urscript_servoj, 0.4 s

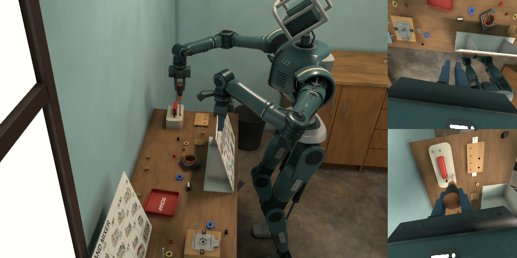R joints 79 42 -78 77 -100 93 -50, 549 -273 235, -1 -1 -100, -99 10 1, 29. L joints 94 61 -76 106 -83 106 28, 429 298 371, 0 0 -100, -32 -95 0, 13. Torso joints 474. Base. Camera 684 1620 1275, -9 -82 -56, -99 10 2
servoj([1.3724, 0.7273, -1.3616, 1.3371, -1.7403, 1.6239, -0.8800]) # right
rq_move(188) # right
servoj([1.6332, 1.0696, -1.3240, 1.8552, -1.4539, 1.8517, 0.4836]) # left
rq_move(225) # left
set_torso([0.474])
set_base([0.000, 0.000, 0.0000])

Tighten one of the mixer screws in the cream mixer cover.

servoj([1.3912, 0.7408, -1.3928, 1.3506, -1.7190, 1.6095, -1.8199]) # right
rq_move(255) # right
